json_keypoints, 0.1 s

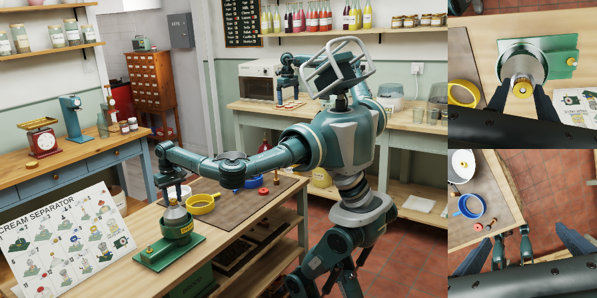R 476 -203 397, 0 0 -100, 0 -100 0, 110. L 355 608 197, 1 0 -100, 13 99 0, 41. Base. Camera -813 1235 870, 74 -57 -35, -63 -77 -10
{"right": {"points": [475.7, -203.0, 517.2, 475.8, -137.9, 397.2, 475.7, -267.9, 397.2]}, "left": {"points": [354.1, 607.5, 316.6, 358.6, 638.1, 196.7, 351.0, 577.8, 196.4]}, "base": [0.0, 0.0, 0.000]}

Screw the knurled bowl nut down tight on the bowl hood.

{"right": {"points": [475.9, -202.9, 517.1, 475.9, -137.9, 397.2, 475.9, -267.9, 397.1]}, "left": {"points": [353.4, 607.7, 316.6, 344.2, 636.6, 196.5, 365.3, 579.7, 196.6]}, "base": [-0.1, -0.1, 0.000]}
